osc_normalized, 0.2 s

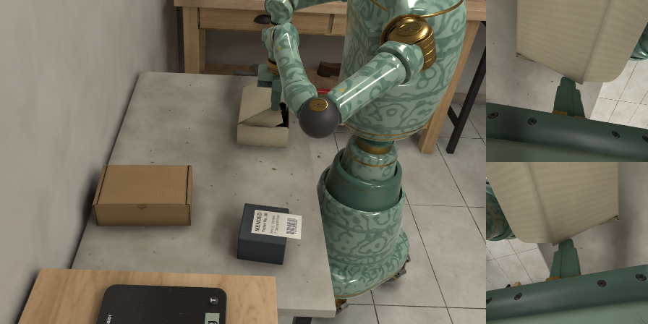R 346 -104 152, 1 5 -100, 99 -10 0, 0. L 374 128 152, 0 -4 -100, -99 11 -1, 0. Base. Camera 555 1323 911, -6 -78 -63, -100 5 5

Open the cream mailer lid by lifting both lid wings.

[0.110, -0.011, 0.128, 0.000, 0.000, 0.000, 1.00, 0.112, -0.013, 0.126, 0.000, 0.000, 0.000, 1.00, 0.000, 0.000, 0.000]
